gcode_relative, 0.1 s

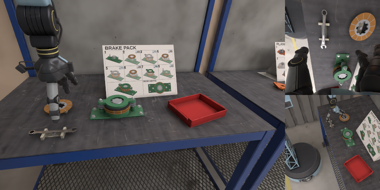R 556 -124 131, 6 0 -100, 100 -6 6, 152, tips 0 -90 176, 30 124 157, 0 88 179, -30 124 157. Base. Camera -1 -283 447, 84 -24 -49, -25 -97 4

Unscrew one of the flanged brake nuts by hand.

G91 G1 X3.1 Y-5.9 Z-1.0 A0.2 B0.2 C3.3 S138.0
M100 (thumb) 0.0 3.3 -0.4
M100 (middle) 0.0 -3.1 -0.5
